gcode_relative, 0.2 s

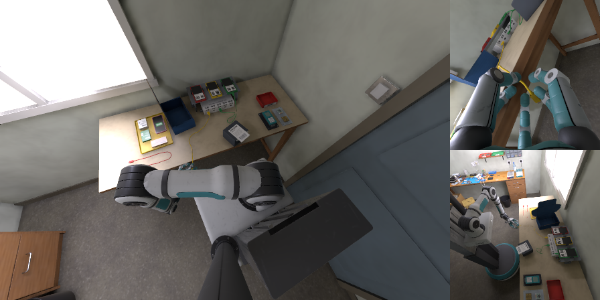R 387 195 823, 67 -72 -20, 4 30 -95, 34, tips 0 -25 147, 23 -8 146, 15 21 147, -14 20 147, -23 -8 146. Base. Camera -4 162 1692, 42 -21 -88, -44 -90 0

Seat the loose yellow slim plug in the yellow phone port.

G91 G1 X0.0 Y0.0 Z0.0 A0.3 B-0.5 C1.5 S33.9
M100 (little) -1.0 -0.6 -0.2
